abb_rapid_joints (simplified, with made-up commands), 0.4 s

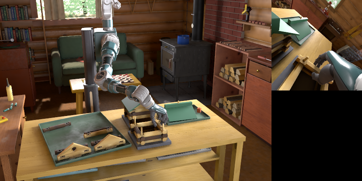R joints -23 59 51 58 87 -76 -68, 286 -706 82, 2 -1 -100, 98 19 1, 21, tips 15 29 124, 23 65 126, 6 65 126, -10 43 56, -22 42 51. Torso joints 731. Base. Camera 9 -2161 810, 10 94 -34, 99 -11 -2
MoveAbsJ [-23.3,58.8,50.9,57.6,87.4,-76.0,-67.8], v10, fine, tool0;
g_MoveTo 21.4;
Set_thumb [14.7,28.8,124.2];
Set_index [23.3,65.3,125.6];
Set_middle [5.7,65.1,125.8];
Set_ring [-10.0,43.3,55.7];
Set_little [-21.8,41.8,50.6];
Set_torso [731.4];
Set_base [0.0,0.0,0.0];

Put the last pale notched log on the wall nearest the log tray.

MoveAbsJ [-23.9,59.0,51.7,58.4,87.3,-76.4,-67.1], v10, fine, tool0;
g_MoveTo 24.6;
Set_thumb [14.6,27.7,124.3];
Set_index [23.3,66.9,125.6];
Set_middle [5.7,66.7,125.7];
Set_ring [-10.1,43.0,56.6];
Set_little [-21.3,41.8,50.5];
Set_base [0.1,0.0,0.0];
